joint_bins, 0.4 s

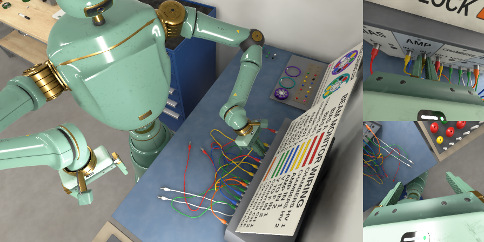R joints 119 48 -100 109 -109 114 -159, 417 -224 406, 0 0 -100, 0 -100 0, 110. L joints 67 51 -94 106 47 -84 -59, 520 297 131, 61 25 -75, 37 -93 0, 11. Torso joints 431. Base. Camera 750 -115 993, -52 23 -82, 55 83 -11

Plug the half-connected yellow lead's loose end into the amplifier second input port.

129 129 128 130 128 128 129 255 131 130 121 135 127 125 136 64 128 128 128 128
